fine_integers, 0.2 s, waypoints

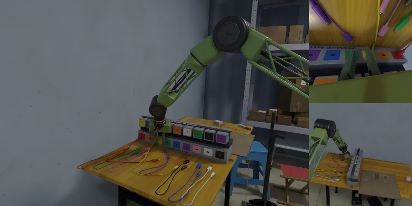R 1012 -188 55, 16 -37 -92, 92 39 0, 26. Base. Camera 457 751 472, 53 -83 -18, -84 -54 1
101162,-18819,5493,15354,23189,-3193,2566,0,0,0

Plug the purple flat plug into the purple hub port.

99565,-18734,4860,13396,24136,-2835,2617,-5,1,0
